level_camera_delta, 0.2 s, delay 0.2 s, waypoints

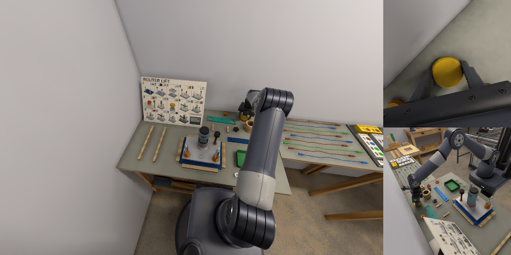R 385 688 634, 12 98 17, 82 0 -57, 56. Base. Head 9 52. Camera 707, 0 79 61, 100 0 0

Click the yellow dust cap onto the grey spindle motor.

R492469494500500501491 B501501500 E499500
